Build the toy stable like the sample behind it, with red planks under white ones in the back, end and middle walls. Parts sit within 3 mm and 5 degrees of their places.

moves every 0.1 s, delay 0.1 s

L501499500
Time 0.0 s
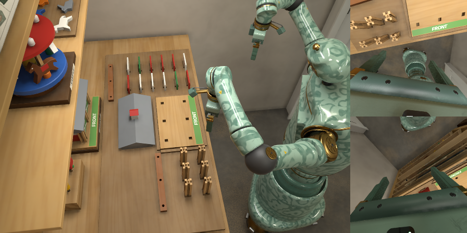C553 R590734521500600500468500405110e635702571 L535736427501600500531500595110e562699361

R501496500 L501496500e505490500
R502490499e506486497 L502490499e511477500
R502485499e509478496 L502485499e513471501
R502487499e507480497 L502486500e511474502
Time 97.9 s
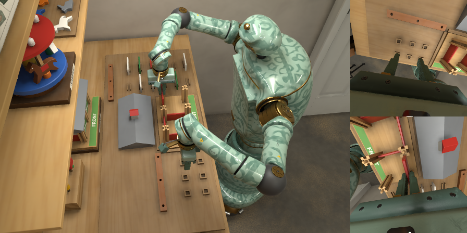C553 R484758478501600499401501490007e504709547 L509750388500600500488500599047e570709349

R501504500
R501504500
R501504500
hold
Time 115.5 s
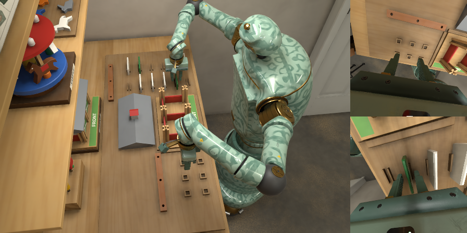C553 R500788528500600500401500489030e523724596 L509750388500600500488500599047e570709349

hold
R501499500500500500500
hold
hold
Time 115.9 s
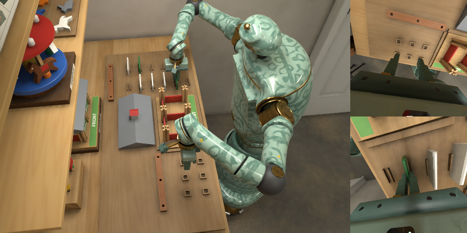C553 R500788528500600500401500489007e523724596 L509750388500600500488500599047e570709349

hold
R500488500
R500474500
R501461500
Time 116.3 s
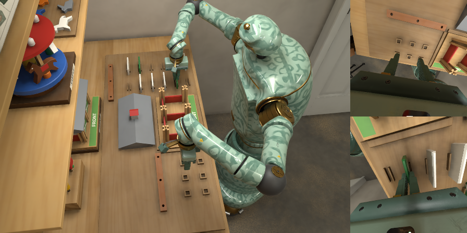C553 R500783528500600500401500489007e524721596 L509750388500600500488500599047e570709349

R501453499
R501449497
R502449493
R504454483
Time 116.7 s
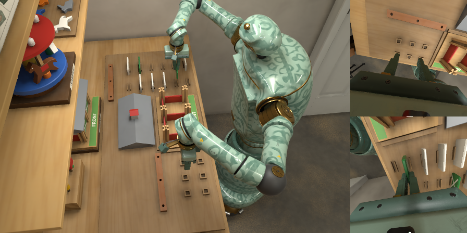C553 R500762527500600500401500489007e524712594 L509750388500600500488500599047e570709349

R506460472
R508472461
R509483454
R509493450
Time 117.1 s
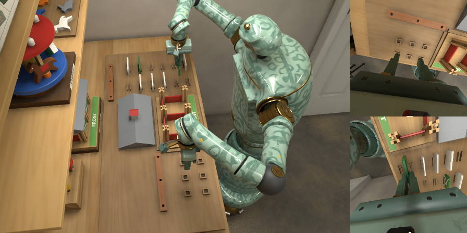C553 R503749512500600501401500489007e517703581 L509750388500600500488500599047e570709349

R510498449
R510500448
R510500449
R509500449
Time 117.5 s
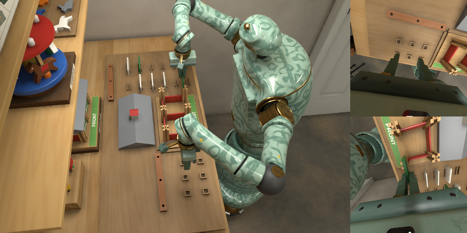C553 R507749490500600501401500489007e509701561 L509750388500600500488500599047e570709349

R509500449
R510501448499500500500
R510502449
R509504450
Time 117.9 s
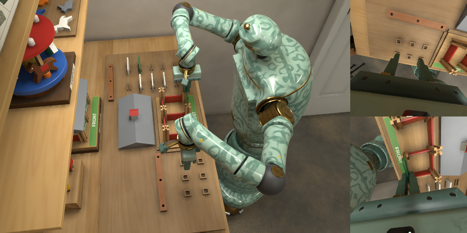C553 R511749468500600501401500489007e507700539 L509750388500600500488500599047e570709349

R508506454
R505510467
R503513482
R500509493
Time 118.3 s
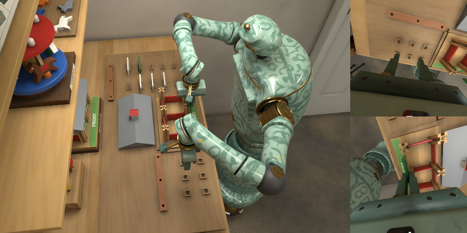C553 R514753454500600501401500489007e508702525 L509750388500600500488500599047e570709349

R500503498
hold
hold
R500500501
R500502501
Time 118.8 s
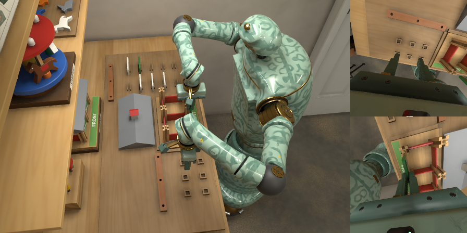C553 R514754453500600500401500489007e508702524 L509750388500600500488500599047e570709349

R501504501500500501500
R501505501
R501504501
R500504501
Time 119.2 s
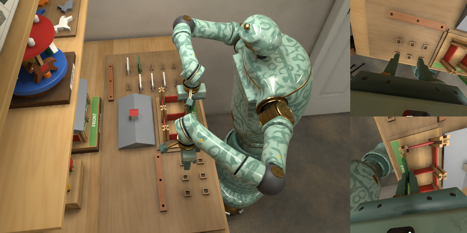C553 R514755453499600501401499489007e507703525 L509750388500600500488500599047e570709349

R500504500
R501505500
R501505500
R500504501
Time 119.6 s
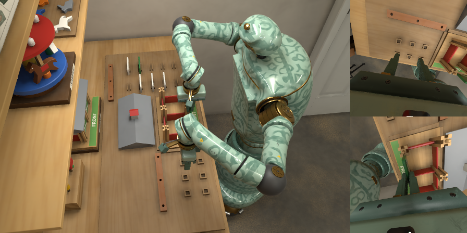C553 R514758453499600501401499489007e507705525 L509750388500600500488500599047e570709349

R500504501
R501504500
R501505500
R501505500
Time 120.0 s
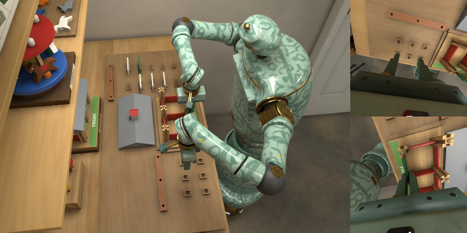C553 R514759454499600501401499489007e506706525 L509750388500600500488500599047e570709349

R500504500
hold
hold
hold
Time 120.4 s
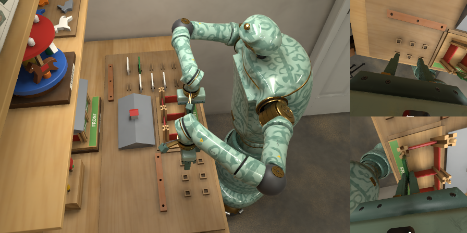C553 R514761453499600501401499489007e506706525 L509750388500600500488500599047e570709349

R501511501
R501522501
R500530500
R500532500
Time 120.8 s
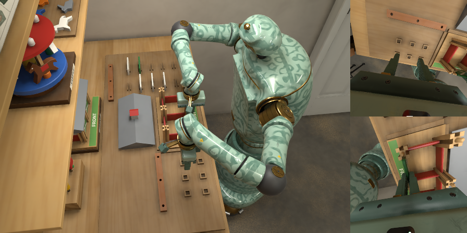C553 R514769454499600501401499489007e505711524 L509750388500600500488500599047e570709349

R501533500
R501531501
R501523501
R501514500
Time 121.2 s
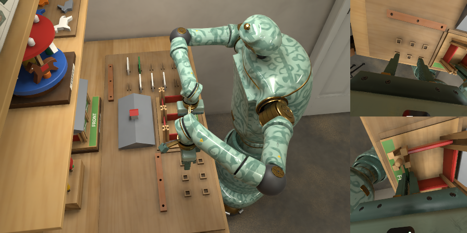C553 R514782454499600501401499489007e504719524 L509750388500600500488500599047e570709349

R500506500
hold
hold
R501500500500500500523
hold
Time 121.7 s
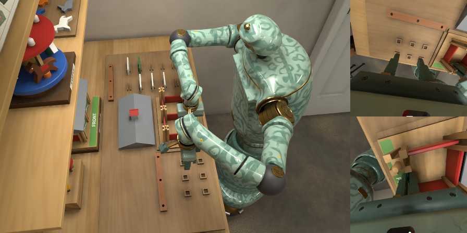C553 R514784454499600501401499489007e504720524 L509750388500600500488500599047e570709349

hold
R500499501
hold
hold
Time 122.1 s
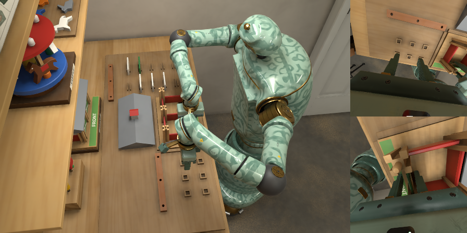C553 R514784454499600501401499489030e504720524 L509750388500600500488500599047e570709349

hold
hold
hold
R500487500
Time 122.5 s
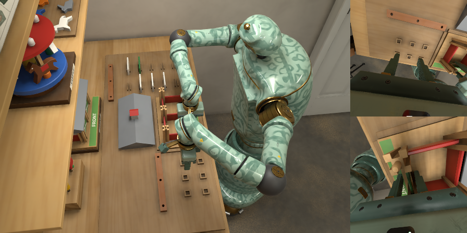C553 R514784454499600501401499489030e504720524 L509750388500600500488500599047e570709349

R501472500
R501458500
R500450502
R496448508e505473510
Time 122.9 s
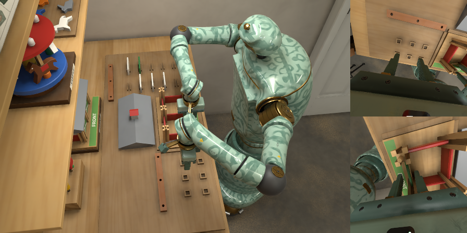C553 R514770454499600500401499489030e505710525 L509750388500600500488500599047e570709349

R491452517e504475518
R482466530
R476480540
R472495545
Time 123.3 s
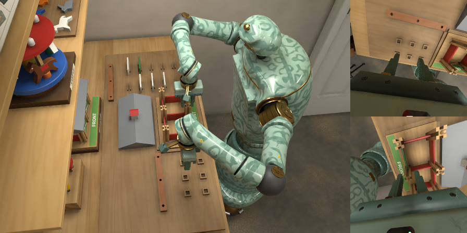C553 R508753463499600500401499489030e506702537 L509750388500600500488500599047e570709349

R471505547
R471509547
R471510547
R472510546
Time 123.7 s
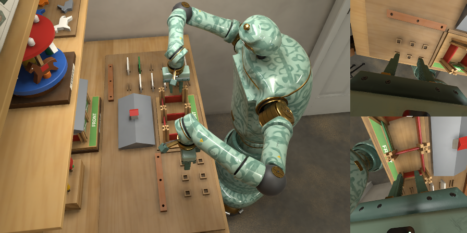C553 R496755483499600500401499489030e507704556 L509750388500600500488500599047e570709349

R472510546
R471510546
R471510547
R472510547500500500500
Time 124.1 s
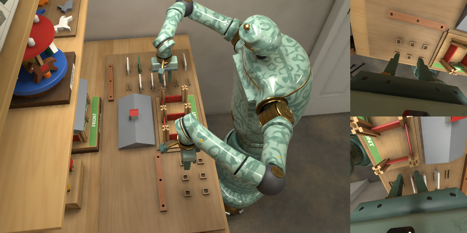C553 R482760505500600500401500489030e510707571 L509750388500600500488500599047e570709349

R472510547
R471510546
R471510546
R472510546
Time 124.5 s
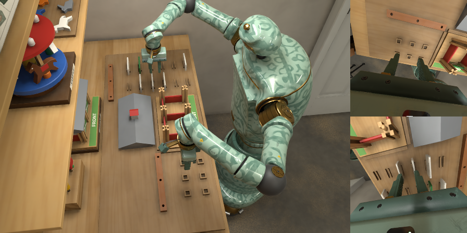C553 R471764522500600500401500489030e515710581 L509750388500600500488500599047e570709349

R472510547
R472510547
R472511546
R473515543
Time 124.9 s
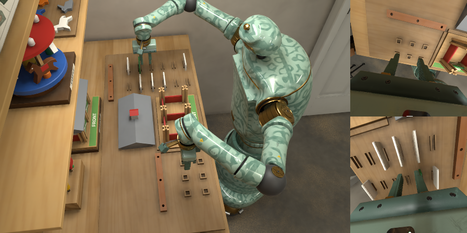C553 R458770544500600500401500489030e517713585 L509750388500600500488500599047e570709349

R476518538
R484521526
R491519513
R497511504
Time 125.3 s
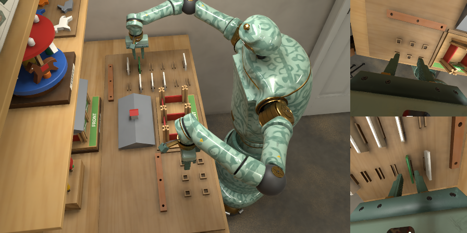C553 R450777556501600500401501489030e516717585 L509750388500600500488500599047e570709349

R500503501
hold
hold
hold
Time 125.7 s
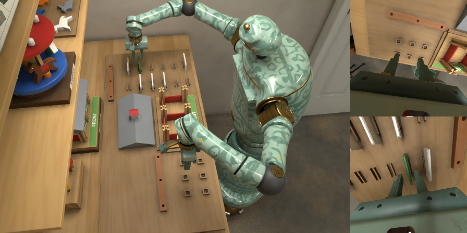C553 R450779557500600500401500489030e516718585 L509750388500600500488500599047e570709349

hold
R501510499
R501520499
R501523500
R501518500
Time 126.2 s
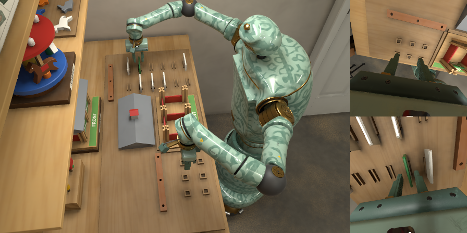C553 R450784556500600500401500489030e515721585 L509750388500600500488500599047e570709349

R501510500
hold
hold
R501499500500500500470
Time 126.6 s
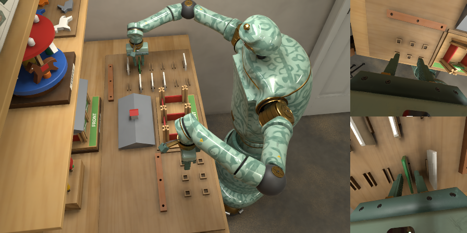C553 R450788556500600500401500489030e515722585 L509750388500600500488500599047e570709349

hold
hold
hold
hold
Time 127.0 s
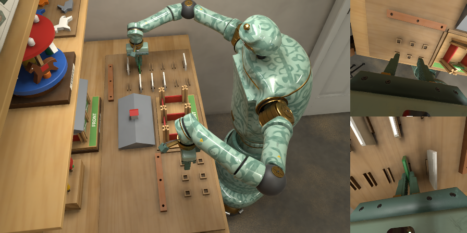C553 R450788556500600500401500489007e515722586 L509750388500600500488500599047e570709349

hold
R502488499
R505476495
R513470484
R523472472
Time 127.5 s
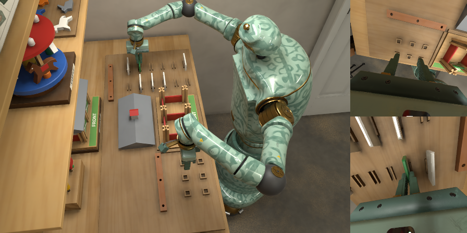C553 R453780553500600500401500489007e516718586 L509750388500600500488500599047e570709349

R529476464
R531479462
R532481461
R532482461
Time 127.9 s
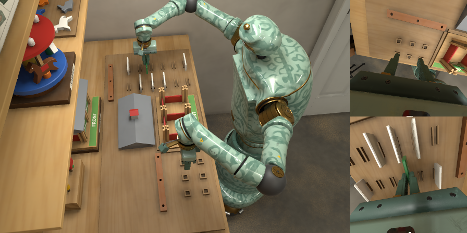C553 R465771538499600500401499489007e518713587 L509750388500600500488500599047e570709349

R532483460
R532483460
R532483460
R533483460
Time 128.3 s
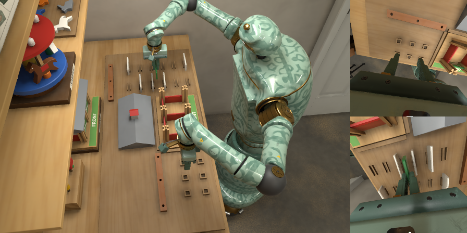C553 R478764521499600501401500489007e516709583 L509750388500600500488500599047e570709349

R532482460
R532482460
R532483460
R532483461
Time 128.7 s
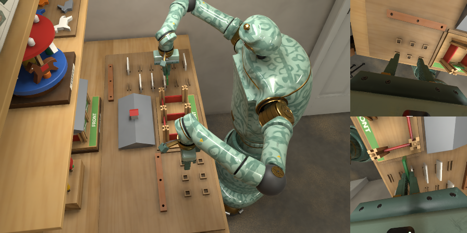C553 R492757504499600501401499489007e512705573 L509750388500600500488500599047e570709349

R532483461
R533484461
R532489461
R530494463
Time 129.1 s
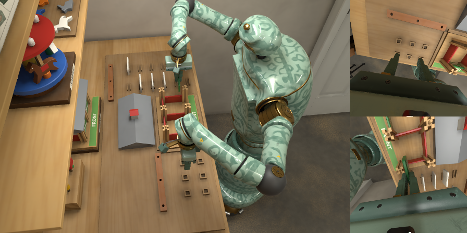C553 R505750488499600501401499489007e509700559 L509750388500600500488500599047e570709349

R521504474
R511512487499500499500
R504510496
hold
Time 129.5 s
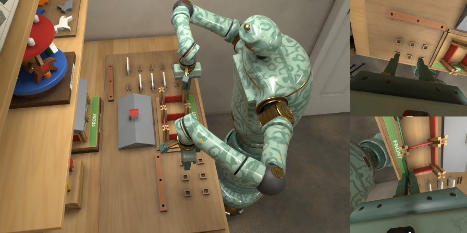C553 R511753481500600500401500489007e507702552 L509750388500600500488500599047e570709349

hold
hold
R500501500
R500503500500500501500
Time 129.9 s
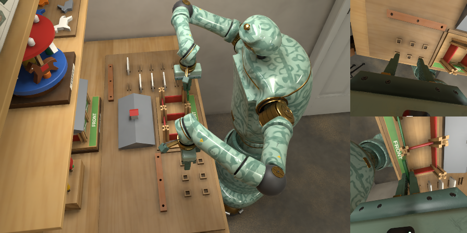C553 R511754480500600500401500489007e507702552 L509750388500600500488500599047e570709349

R500504500
R500505501
R500505501
R501505501
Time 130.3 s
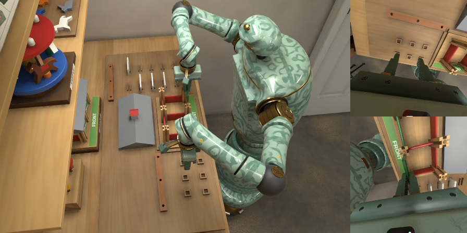C553 R511756481499600500401499489007e506703552 L509750388500600500488500599047e570709349

R501504500
R500504500
R500505500
R501505500
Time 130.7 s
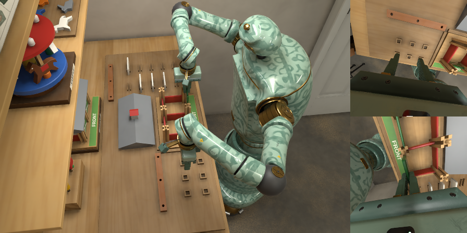C553 R511758481499600500401499489007e506704552 L509750388500600500488500599047e570709349

R501504500
R501504500
R500504500
R500504500
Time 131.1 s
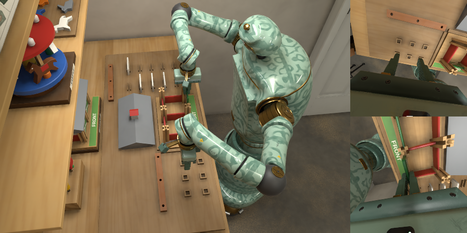C553 R511760480499600500401499489007e505706552 L509750388500600500488500599047e570709349

R501504500
R501502501
hold
hold
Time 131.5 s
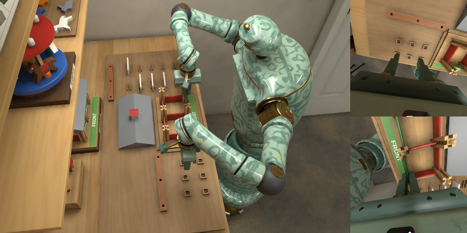C553 R511761481499600500401499489007e505706552 L509750388500600500488500599047e570709349

hold
R501510500
R501522500
R500530500
R500532500
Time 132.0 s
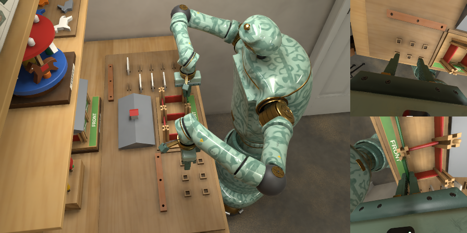C553 R511767481499600500401499489007e504711552 L509750388500600500488500599047e570709349

R501533500
R501531500
R500523500
R500514500
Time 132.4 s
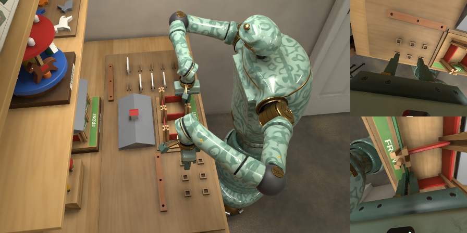C553 R511781481500600500401500489007e502718551 L509750388500600500488500599047e570709349

R500506500
hold
hold
R501500501500500501523
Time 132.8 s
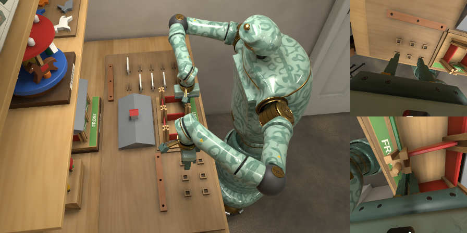C553 R511783480499600500401499489007e502719551 L509750388500600500488500599047e570709349

hold
hold
hold
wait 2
R500488500
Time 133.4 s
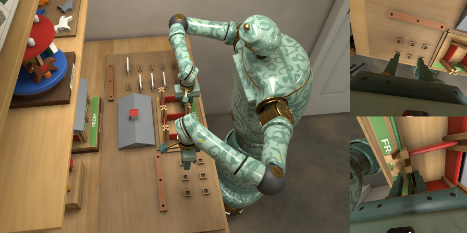C553 R511784481499600500401499489030e502719551 L509750388500600500488500599047e570709349

R500475500
R500462501
R499455504500500499500
R494454512
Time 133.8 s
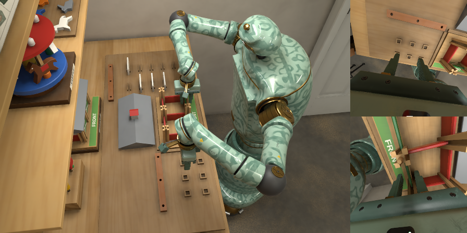C553 R511772481498600500401498489030e504711553 L509750388500600500488500599047e570709349

R488459522
R481473533
R477487540
R474500544
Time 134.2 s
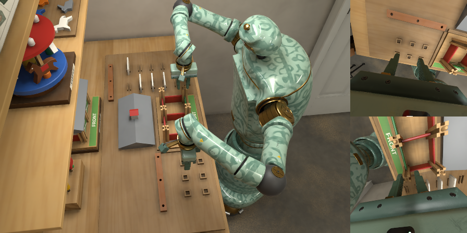C553 R505757492499600499401499489030e509704566 L509750388500600500488500599047e570709349

R474506544
R474509544
R475511544
R476517542
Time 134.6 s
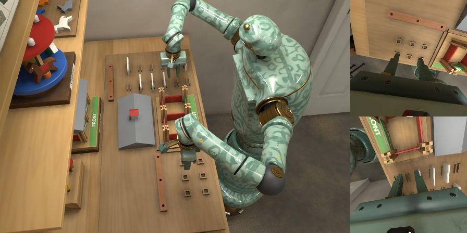C553 R494760510500600499401500489030e516707581 L509750388500600500488500599047e570709349

R478523538
R483530529
R488534520
R494530511
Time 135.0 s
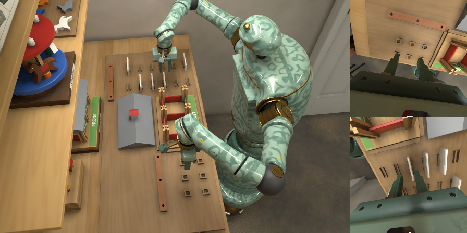C553 R485771524500600499401500489030e519714589 L509750388500600500488500599047e570709349

R498523505
R500512501
hold
hold
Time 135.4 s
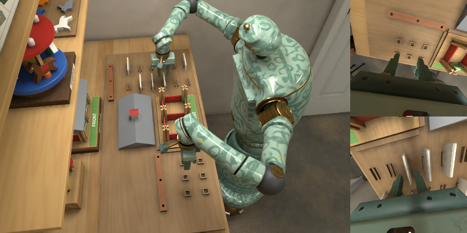C553 R484779526500600500401500489030e519717589 L509750388500600500488500599047e570709349

hold
R502510500
R503520500
R502522500
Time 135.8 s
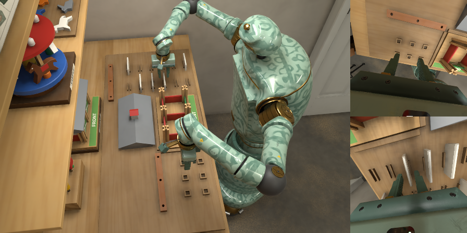C553 R485783526500600500401500489030e518719589 L509750388500600500488500599047e570709349

R501517500
R501509500
R501503500
hold
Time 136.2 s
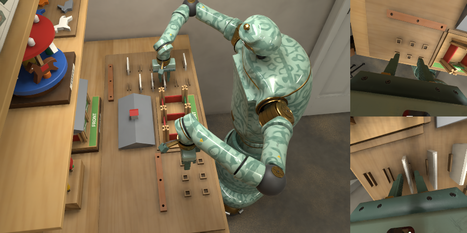C553 R485788526500600500401500489030e518722589 L509750388500600500488500599047e570709349

R500500500500500500470
hold
hold
hold
